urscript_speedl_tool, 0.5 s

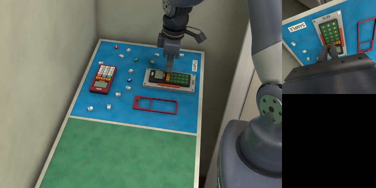R 124 724 954, 0 100 0, -15 0 -99, 14. Base. Camera 772, 3 66 75, 100 -5 0

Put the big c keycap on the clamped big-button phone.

speedl(in_tool([-0.001, -0.001, 0.019, 0.01, 0.00, 0.00]), a=5)
rq_move(230)
set_base([0.000, 0.000, 0.000])
